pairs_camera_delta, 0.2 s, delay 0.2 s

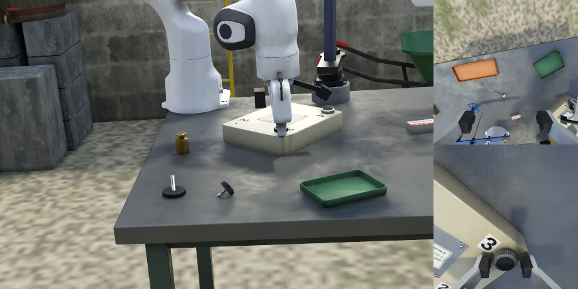R 136 -41 1439, 8 94 33, -3 33 -94, 38. L 409 -187 1063, 8 94 33, -97 -1 26, 80. Camera 504, -8 -94 -33

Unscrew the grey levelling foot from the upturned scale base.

R: position x=+0 y=+0 z=+0 rotation rx=+3.8 ry=+46.5 rz=+16.1
